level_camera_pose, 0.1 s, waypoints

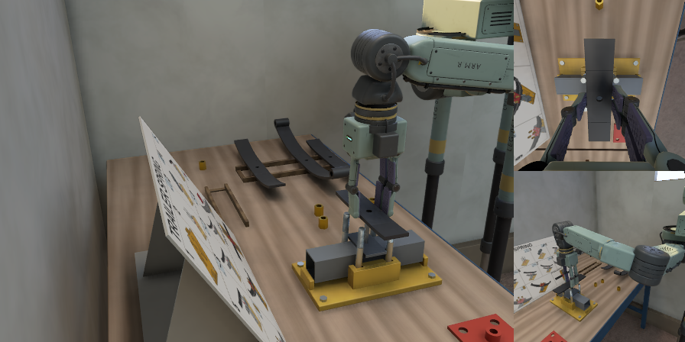R 175 373 731, -1 100 0, 96 1 27, 41. Base. Camera 515, -1 39 92, 100 3 0
R544593433499600500596501527041 B500500500

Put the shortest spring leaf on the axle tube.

R544596433499600500596501527030
